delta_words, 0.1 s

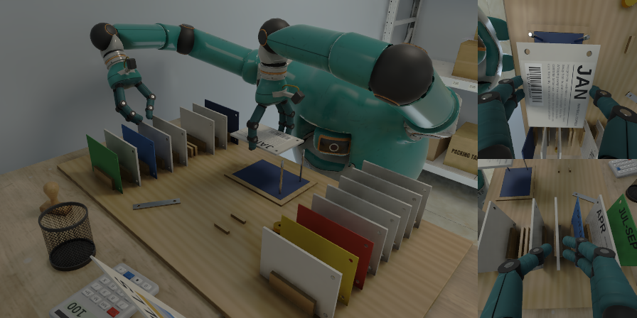R -245 377 921, 46 76 -45, -70 0 -71, 16, tips 0 -17 145, 12 16 147, -12 16 146. L 82 383 821, 0 100 0, -71 0 -70, 99, tips 0 58 146, 12 -59 147, -12 -58 147. Base. Camera 512, 1 48 88, 100 -2 0

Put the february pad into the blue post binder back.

R down 22 near 1 tipaway 0 close 4t500503500i500496500m500497500 L right 14 down 5 near 13 cw 1 close 15t500479500i500516501m500515501 B500500500
